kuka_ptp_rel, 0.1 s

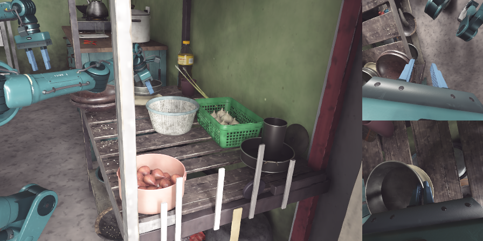R joints 86 20 -65 32 53 -77 -124, 728 -327 81, 41 -19 -89, -69 -71 -16, 6. L joints 116 13 -86 91 -65 90 -81, 398 -39 222, 4 -14 -99, -31 94 -15, 41. Torso joints 53. Camera -415 -915 462, 86 33 -38, 36 -93 3

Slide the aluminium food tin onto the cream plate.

R: PTP_REL {A1 -0.42, A2 0.35, A3 0.21, A4 0.57, A5 0.08, A6 0.40, A7 0.32}
R: GRIP(0.0)
